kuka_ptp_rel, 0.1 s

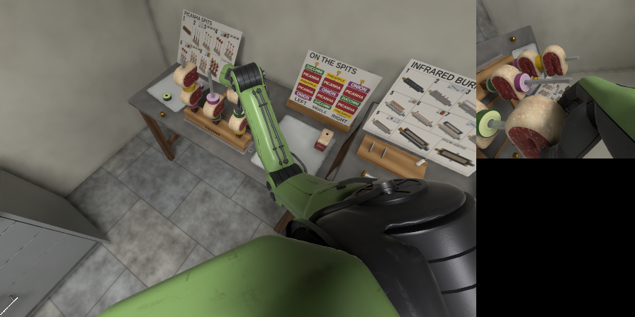R joints 26 8 95 -68 -48, 656 -267 380, 36 -57 -73, 84 54 -1, 47, tips 15 14 125, 21 77 125, 5 77 126, -12 75 121. Torso joints 876. Base. Camera 112 -27 894, 45 -20 -87, -40 -92 0

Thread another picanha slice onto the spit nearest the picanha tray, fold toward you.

PTP_REL {A1 -1.04, A2 -0.12, A3 -1.89, A4 2.92, A5 0.08}
GRIP(32.4)
